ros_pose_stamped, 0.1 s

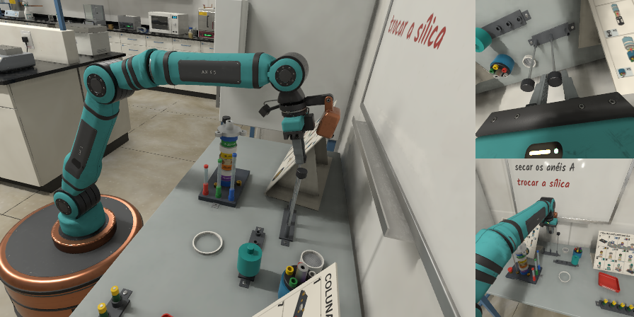R 926 -146 238, 29 -5 -96, 16 99 0, 26. Camera 855 -831 588, -12 87 -49, 98 18 7
pose: {position: {x: 0.9257, y: -0.1458, z: 0.2381}, orientation: {x: 0.081, y: 0.986, z: -0.013, w: 0.148}}
gripper: {position: 0.0265}

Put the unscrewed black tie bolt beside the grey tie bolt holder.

pose: {position: {x: 0.9260, y: -0.1453, z: 0.2316}, orientation: {x: 0.081, y: 0.986, z: -0.012, w: 0.147}}
gripper: {position: 0.0185}
